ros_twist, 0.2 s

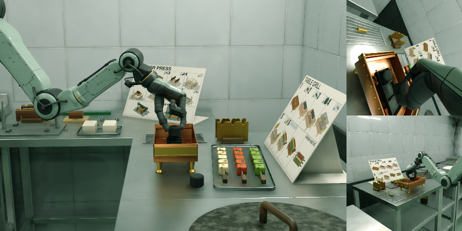R 734 -182 125, 13 -36 -92, 93 36 -1, 20, tips 19 29 149, 20 84 150, 8 54 76, -14 52 67. Base. Camera 652 -1757 529, 5 97 -23, 100 -5 -1

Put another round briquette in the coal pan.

twist: {linear: {x: -0.002, y: 0.003, z: -0.101}, angular: {x: 0.01, y: -0.01, z: -0.01}}
gripper: {position: 0.006}
thumb: {thumb_x: 0.000, thumb_y: 0.000, thumb_z: 0.000}
index: {index_x: 0.000, index_y: 0.000, index_z: 0.000}
middle: {middle_x: 0.000, middle_y: 0.000, middle_z: 0.000}
ring: {ring_x: 0.000, ring_y: 0.000, ring_z: 0.000}
cmd_vel: {linear: {x: 0.000, y: 0.000}, angular: {z: 0.00}}
